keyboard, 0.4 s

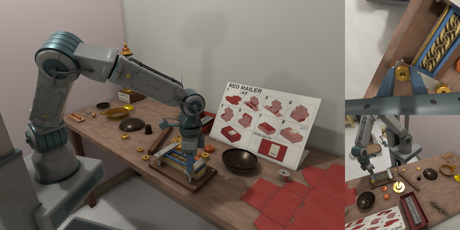R 45 444 590, -1 100 -1, 15 1 99, 26. Base. Camera 528, -1 40 92, 100 3 0

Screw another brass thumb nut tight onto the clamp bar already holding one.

> e47 x26
